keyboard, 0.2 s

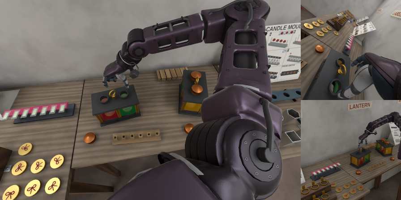R -134 396 343, -1 100 0, -100 -1 5, 48, tips 13 -2 104, 13 80 105, 5 37 62, -9 34 56, -18 32 50. Base. Head -40 55. Camera 582, 0 82 57, 100 0 0

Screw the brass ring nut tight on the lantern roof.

> d4 r1 w2 q7 x1
